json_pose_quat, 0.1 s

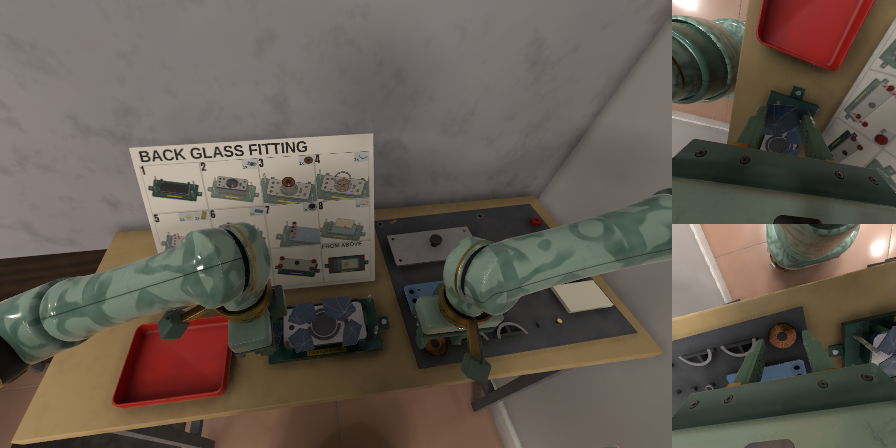R 311 -205 43, 0 0 -100, 1 100 0, 50. L 340 82 90, 4 -1 -100, 99 10 4, 47. Base. Head -7 49. Camera 153 -9 546, 66 -8 -75, -12 -99 0
{"right": {"position": [0.311, -0.205, 0.043], "rotation": [0.002, -0.003, -1.000, 0.000], "gripper": 0.050}, "left": {"position": [0.340, 0.082, 0.090], "rotation": [0.018, 0.669, 0.743, 0.013], "gripper": 0.047}, "base": [0.000, 0.000, 0.000], "head": [-0.119, 0.849]}

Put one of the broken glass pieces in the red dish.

{"left": {"position": [0.341, 0.144, 0.087], "rotation": [0.014, 0.670, 0.742, 0.014], "gripper": 0.044}}
